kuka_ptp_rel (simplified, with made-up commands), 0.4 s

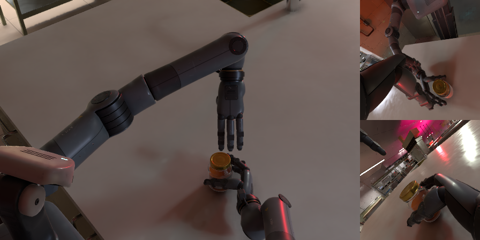R joints 72 20 -93 50 -136 -27 -54, 625 184 55, -19 97 -17, 98 19 0, 92, tips 17 -7 124, 28 100 125, 6 101 125, -17 101 121. L joints 83 37 -47 46 110 -115 -97, 635 172 222, 2 1 -100, 68 73 2, 96, tips 17 13 122, 29 -106 123, 6 -107 125, -18 -107 121. Torso joints 725. Camera -39 -511 1153, 45 58 -68, 76 -65 -5

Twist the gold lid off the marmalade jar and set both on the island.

R: GRIP(65.2)
R: SET_thumb({thumb_x 0.2, thumb_y 14.5, thumb_z 0.2})
R: SET_index({index_x -1.2, index_y -13.1, index_z 0.3})
R: SET_middle({middle_x 0.0, middle_y -16.1, middle_z 0.1})
R: SET_ring({ring_x 1.6, ring_y -15.2, ring_z 0.0})
L: PTP_REL {A1 0.01, A2 -0.02, A3 -0.01, A4 -0.05, A5 -0.01, A6 -0.01, A7 -0.03}
